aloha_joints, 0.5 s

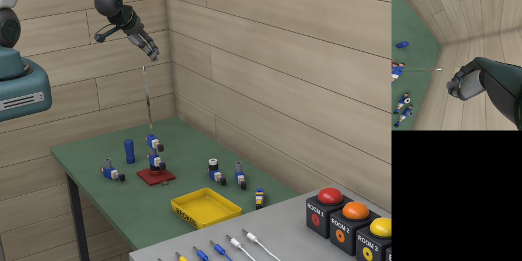R joints -26 29 124 -21 -46, 551 222 1112, 47 -26 -85, 49 87 0, 14, tips 15 33 124, 21 62 125, 4 61 125. Torso joints 832. Base. Camera -279 -1469 1600, 46 81 -37, 85 -52 -8
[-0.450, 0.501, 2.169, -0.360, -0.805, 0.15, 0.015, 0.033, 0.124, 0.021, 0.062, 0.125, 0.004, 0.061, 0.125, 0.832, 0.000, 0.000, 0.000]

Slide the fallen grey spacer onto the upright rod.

[-0.529, 0.540, 2.157, -0.383, -0.799, 0.00, 0.016, 0.043, 0.121, 0.021, 0.056, 0.123, 0.004, 0.058, 0.123, 0.832, 0.000, 0.000, 0.000]
